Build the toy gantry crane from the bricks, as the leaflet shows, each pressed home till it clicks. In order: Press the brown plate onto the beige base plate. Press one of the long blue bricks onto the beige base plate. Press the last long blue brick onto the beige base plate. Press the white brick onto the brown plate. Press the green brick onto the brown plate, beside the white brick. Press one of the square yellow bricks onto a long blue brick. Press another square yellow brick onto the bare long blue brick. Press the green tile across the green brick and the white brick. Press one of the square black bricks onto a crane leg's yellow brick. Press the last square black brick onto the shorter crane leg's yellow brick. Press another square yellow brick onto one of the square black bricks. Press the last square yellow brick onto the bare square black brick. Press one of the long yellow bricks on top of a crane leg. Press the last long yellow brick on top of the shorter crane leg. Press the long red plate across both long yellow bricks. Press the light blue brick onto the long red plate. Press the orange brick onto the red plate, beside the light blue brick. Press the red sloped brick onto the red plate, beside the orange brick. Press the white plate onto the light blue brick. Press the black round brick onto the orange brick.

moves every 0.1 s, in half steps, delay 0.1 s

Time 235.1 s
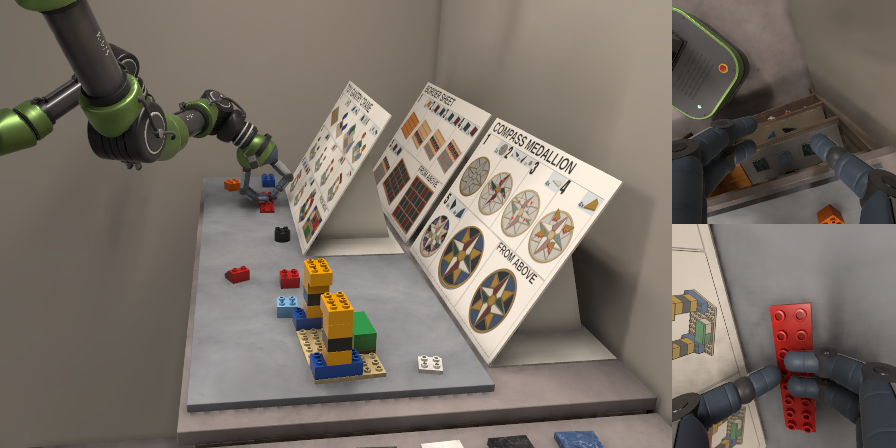C520 R465619608526597502404526490003t500489629i512509630m488509630e414562520 L388603627500600500530500595047t500532645i512468646m488468646e328577551

R501480497i500502502
R500480500i500501501
hold
Ri500499499
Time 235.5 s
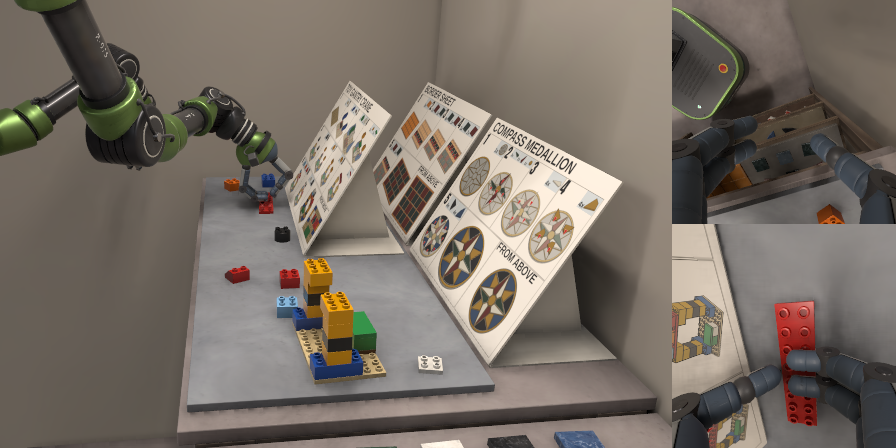C520 R465617607526597503404526490004t500489629i512511631m488510631e414563519 L388603627500600500530500595047t500532645i512468646m488468646e328577551

Rm500500499
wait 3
R499498498
hold
hold
R499486498500502507500t500491500i500509500m500509500
R499474498498502515500t500487500i500513500m500513500
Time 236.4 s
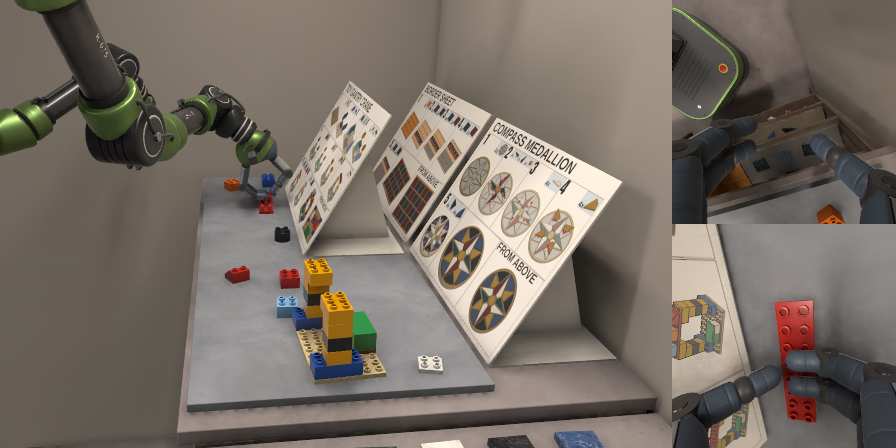C520 R464616607525597502404526490004t500489629i512510631m488510630e414563519 L388603627500600500530500595047t500532645i512468646m488468646e328577551

R492460498498500527500
R486458497497500533500
R486478497497500533500
R491502496496500528500
